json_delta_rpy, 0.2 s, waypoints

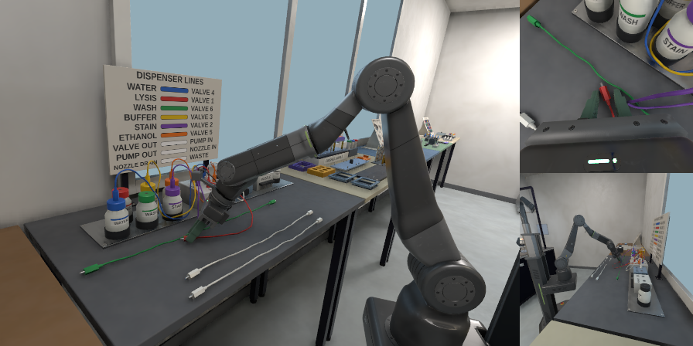R 668 -24 18, 52 15 -84, 27 -96 0, 28. Base. Camera 370 615 410, 19 -94 -28, -97 -22 9

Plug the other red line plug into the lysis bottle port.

{"arm": {"position": {"x": 0.1, "y": 0.0, "z": 0.2}, "grip": 0.00}, "base": {"forward": 0.0, "left": -0.1, "turn_left": 0.0}}
